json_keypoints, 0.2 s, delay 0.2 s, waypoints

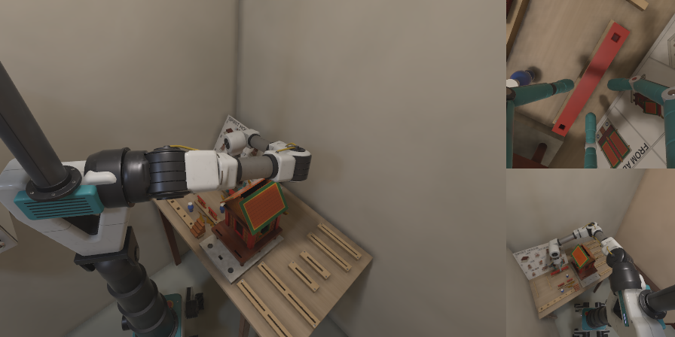R 425 -421 70, 0 1 -100, 52 -85 -1, 50, tips 0 -31 200, 27 16 199, -27 16 200. Base. Camera -426 -294 1037, 70 -18 -69, -19 -98 7
{"arm": {"points": [425.2, -421.7, 190.3, 407.1, -391.0, 70.5, 443.4, -450.7, 70.1], "thumb": [0.0, -31.2, 199.7], "index": [27.4, 15.8, 199.4], "middle": [-26.9, 15.8, 199.6]}, "base": [0.0, 0.0, 0.000]}

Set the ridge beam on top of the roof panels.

{"arm": {"points": [425.2, -422.7, 179.3, 407.2, -392.0, 59.5, 443.5, -451.7, 59.1], "index": [27.4, 15.9, 199.3], "middle": [-27.0, 15.8, 199.5]}}
